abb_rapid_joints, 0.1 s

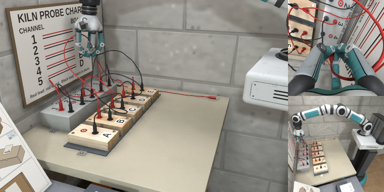R joints -4 57 49 6 69 25, 797 80 215, 8 10 -99, 92 -39 3, 2, tips 0 -9 145, 9 -3 144, 5 7 143, -5 7 144, -21 -6 144. Torso joints 767. Base. Camera 34 858 468, 50 -78 -38, -84 -54 0
MoveAbsJ [-4.3,57.1,49.2,5.8,68.7,25.4], vmax, fine, tool0;
g_MoveTo 1.7;
Set_thumb [0.0,-9.4,144.5];
Set_index [8.7,-3.1,143.5];
Set_middle [5.2,6.9,143.2];
Set_ring [-5.4,6.6,143.9];
Set_little [-20.9,-6.5,143.9];
Set_torso [767.0];
Set_base [0.0,0.0,0.0];

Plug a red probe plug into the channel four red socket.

MoveAbsJ [-3.5,58.6,51.8,6.0,64.2,25.5], vmax, fine, tool0;
g_MoveTo 0.0;
Set_thumb [0.0,-1.4,140.5];
Set_index [-1.3,0.9,137.5];
Set_middle [-0.8,-1.1,137.2];
Set_ring [1.6,-2.4,136.9];
Set_little [-11.9,-3.4,139.9];
